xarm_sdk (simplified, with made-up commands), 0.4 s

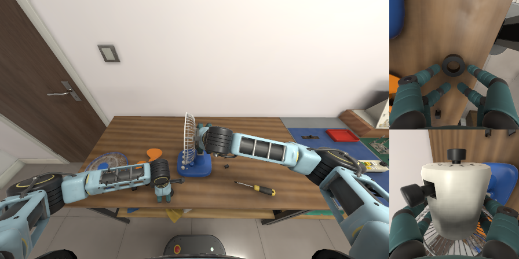R 498 -34 236, 65 14 -75, -76 1 -66, 81, tips 19 -46 131, 19 51 131, -19 51 131, -19 -47 132. L 336 143 24, -1 9 -100, -99 -16 0, 47, tips 19 31 131, 19 -33 132, -19 -14 128, -19 14 128. Base. Head 0 47. Camera 135 1 680, 68 0 -73, 0 -100 0
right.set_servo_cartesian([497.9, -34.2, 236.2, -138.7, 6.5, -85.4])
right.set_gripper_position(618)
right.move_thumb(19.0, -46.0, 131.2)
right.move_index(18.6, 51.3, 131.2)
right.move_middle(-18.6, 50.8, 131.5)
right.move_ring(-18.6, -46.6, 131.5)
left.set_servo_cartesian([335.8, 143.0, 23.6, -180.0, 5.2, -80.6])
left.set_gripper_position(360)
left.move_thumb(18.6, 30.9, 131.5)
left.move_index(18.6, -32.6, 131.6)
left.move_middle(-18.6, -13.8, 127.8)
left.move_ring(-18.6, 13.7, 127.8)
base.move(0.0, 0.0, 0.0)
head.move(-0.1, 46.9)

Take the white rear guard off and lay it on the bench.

right.set_servo_cartesian([497.1, -35.5, 237.6, -138.7, 6.2, -85.3])
right.set_gripper_position(505)
right.move_thumb(18.9, -8.0, 124.3)
right.move_index(17.6, -8.7, 113.3)
right.move_middle(-19.6, -12.2, 113.4)
right.move_ring(-19.6, 12.4, 112.5)
left.set_servo_cartesian([357.9, 133.6, 104.8, -184.8, -6.8, -64.5])
left.set_gripper_position(422)
left.move_thumb(18.6, 35.9, 131.5)
left.move_index(18.6, -35.6, 131.6)
left.move_middle(-18.6, -35.0, 131.4)
left.move_ring(-18.6, 34.7, 131.4)
base.move(0.0, -0.1, 0.0)
